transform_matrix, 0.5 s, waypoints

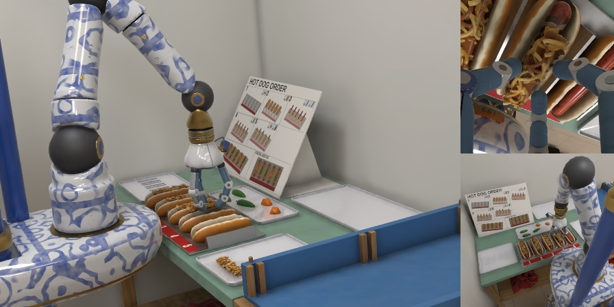R 354 17 69, -1 -1 -100, 1 -100 1, 34, tips 0 -26 147, 20 14 146, -20 14 146. Base. Camera -301 -1544 609, 41 88 -24, 89 -44 -9
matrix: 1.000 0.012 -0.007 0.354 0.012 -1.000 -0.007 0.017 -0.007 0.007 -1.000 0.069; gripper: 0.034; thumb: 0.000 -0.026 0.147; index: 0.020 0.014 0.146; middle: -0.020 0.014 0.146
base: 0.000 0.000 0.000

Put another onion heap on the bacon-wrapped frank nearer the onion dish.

matrix: 1.000 0.016 -0.004 0.354 0.016 -1.000 -0.010 0.018 -0.004 0.010 -1.000 0.059; thumb: 0.000 -0.028 0.146; index: 0.023 0.014 0.146; middle: -0.024 0.014 0.146
